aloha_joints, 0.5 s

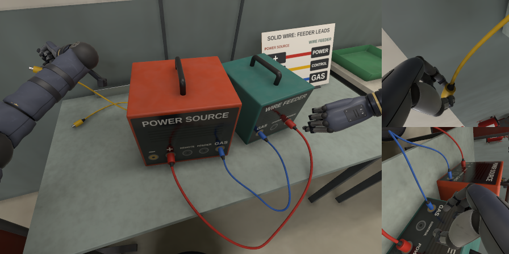R joints 75 92 -81 100 -50 63 53, 464 -424 191, 61 7 -79, -31 94 -15, 24, tips 15 20 124, 15 74 126, 7 43 74, -10 40 66, -21 40 59. L joints 73 30 -63 64 -6 -91 6, 713 431 279, -13 93 -36, -99 -15 -3, 6, tips 16 -33 124, 15 -63 125, 7 -45 63, -10 -42 56, -22 -41 51. Torso joints 697. Base. Head -6 49. Camera 128 -8 606, 66 -7 -75, -10 -100 0
[1.274, 0.517, -1.108, 1.111, -0.105, -1.581, 0.097, 0.07, 0.016, -0.033, 0.124, 0.015, -0.063, 0.125, 0.007, -0.045, 0.063, -0.010, -0.042, 0.056, -0.022, -0.041, 0.051, 1.316, 1.604, -1.407, 1.746, -0.878, 1.102, 0.922, 0.25, 0.015, 0.020, 0.124, 0.015, 0.074, 0.126, 0.007, 0.043, 0.074, -0.010, 0.040, 0.066, -0.021, 0.040, 0.059, 0.697, 0.000, 0.000, 0.000, -0.099, 0.850]

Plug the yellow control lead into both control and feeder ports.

[1.421, 0.598, -1.229, 1.234, -0.190, -1.506, -0.144, 0.00, 0.018, -0.055, 0.116, 0.019, -0.041, 0.117, 0.007, -0.045, 0.063, -0.011, -0.042, 0.057, -0.021, -0.041, 0.051, 1.315, 1.605, -1.408, 1.748, -0.878, 1.099, 0.921, 0.25, 0.015, 0.020, 0.124, 0.015, 0.074, 0.126, 0.007, 0.044, 0.073, -0.010, 0.040, 0.066, -0.021, 0.040, 0.058, 0.698, 0.000, 0.000, 0.001, -0.099, 0.850]
